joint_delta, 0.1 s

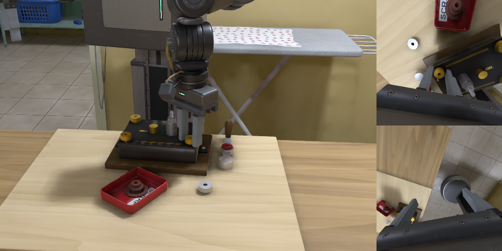R joints 144 23 -126 114 -59 40 -136, 457 -192 1137, 1 1 -100, -73 -68 -1, 110. L joints 112 31 -119 97 -71 17 123, 551 270 962, 0 0 -100, -52 -86 0, 30. Torso joints 709. Base. Camera 1326 458 1390, -87 -22 -45, -25 97 1

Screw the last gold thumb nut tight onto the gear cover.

R500500500500500500500500 L481507535497470487779500 B500500500
